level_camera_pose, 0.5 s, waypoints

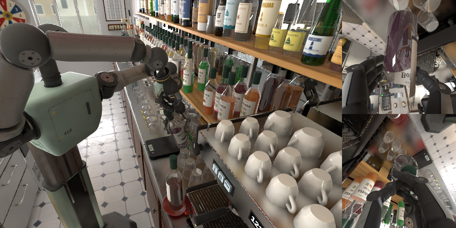R 9 393 721, 24 93 29, -94 15 29, 0, tips 0 -1 142, 23 -4 143, 0 12 147, -23 -3 144. L 33 561 776, 5 80 -60, 96 -20 -20, 62, tips 0 40 144, 23 -39 147, 0 -39 147, -23 -39 147. Camera 850, 0 52 86, 100 0 0
R502598430524593529406515529000t500500500i500500500m500500500r500500500 L508640444505580440596480480062t500500500i500500500m500500500r500500500

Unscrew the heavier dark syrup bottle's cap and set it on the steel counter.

R502598430524593528406515530000t500504498i500501501m500493497r500501500 L508640444505580440596480480047t500467491i500521496m500522495r500524495
